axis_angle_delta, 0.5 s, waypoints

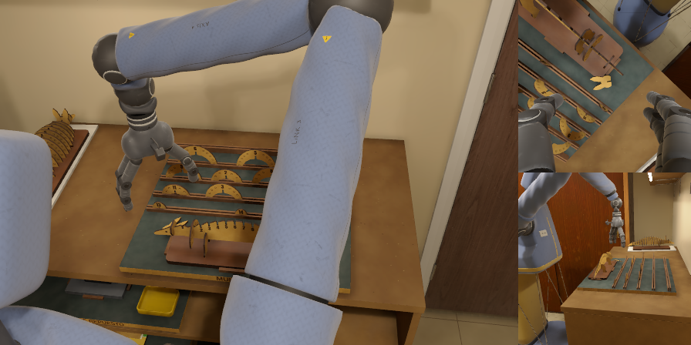R 647 72 155, -1 -2 -100, -59 81 -1, 142, tips 0 -83 177, 15 81 179, -15 81 179. Base. Camera -147 -307 905, 75 13 -65, 14 -99 -4

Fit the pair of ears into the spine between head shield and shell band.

position: 0.5 1.4 -1.6; rotation: -0.91 0.35 0.20 10.5; gripper: 10.8; thumb: 0.0 1.4 -0.1; index: 0.0 -2.2 -0.1; middle: 0.0 -2.1 -0.1
base: 0.0 0.0 0.0
